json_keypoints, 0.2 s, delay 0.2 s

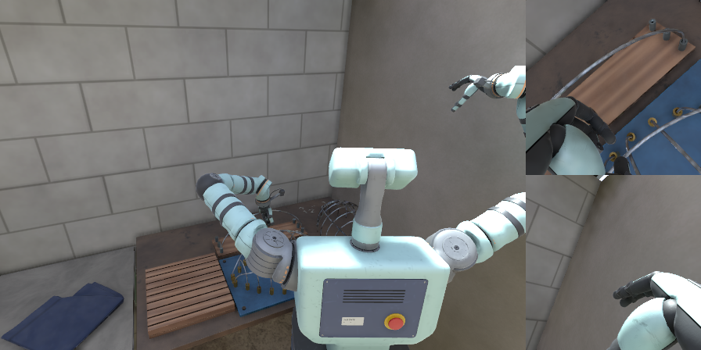R 379 -351 687, 62 35 -70, 78 -28 55, 81, tips 13 -10 103, 18 89 104, 3 90 105. L 508 216 122, -41 -33 -85, -81 -30 51, 10, tips 14 -23 91, 15 -54 92, 5 -37 60. Base. Camera -548 240 827, 92 1 -40, 1 -100 0
{"right": {"points": [304.0, -393.0, 771.4, 339.3, -337.0, 659.4, 418.0, -365.6, 715.1], "thumb": [12.6, -10.3, 103.3], "index": [17.8, 89.0, 104.3], "middle": [3.4, 89.7, 105.3]}, "left": {"points": [557.9, 255.9, 223.8, 496.1, 211.5, 129.7, 520.3, 220.5, 114.4], "thumb": [14.4, -22.9, 90.6], "index": [14.6, -53.8, 91.6], "middle": [5.3, -37.1, 59.6]}, "base": [0.0, 0.0, 0.000]}

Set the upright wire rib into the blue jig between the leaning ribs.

{"right": {"points": [302.6, -393.2, 771.6, 338.0, -337.3, 659.6, 416.7, -365.9, 715.4]}, "left": {"points": [579.8, 262.3, 287.7, 541.0, 228.7, 178.5, 564.2, 237.5, 170.6], "thumb": [14.6, -25.4, 90.4], "index": [14.6, -52.9, 91.6], "middle": [5.3, -37.0, 62.3]}, "base": [0.1, 0.0, 0.000]}
